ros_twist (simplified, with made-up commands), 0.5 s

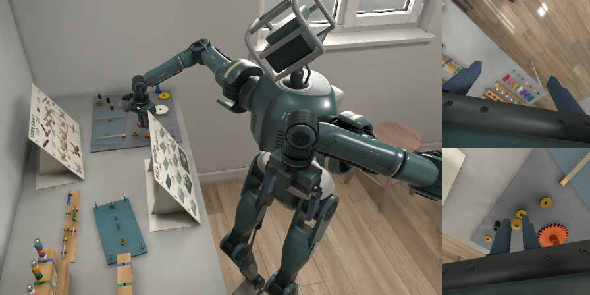R 169 -672 870, 0 0 -100, 36 -93 0, 19. L 358 260 1247, 0 0 -100, -4 100 0, 110. Base. Camera 926 625 1932, -54 -56 -63, -73 68 2

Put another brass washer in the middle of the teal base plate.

right_twist: {linear: {x: 0.220, y: 0.061, z: 0.004}, angular: {x: 0.00, y: 0.00, z: 0.00}}
right_gripper: {position: 0.001}
left_twist: {linear: {x: 0.000, y: 0.000, z: 0.000}, angular: {x: 0.00, y: 0.00, z: 0.00}}
left_gripper: {position: 0.110}
cmd_vel: {linear: {x: 0.000, y: 0.000}, angular: {z: 0.000}}
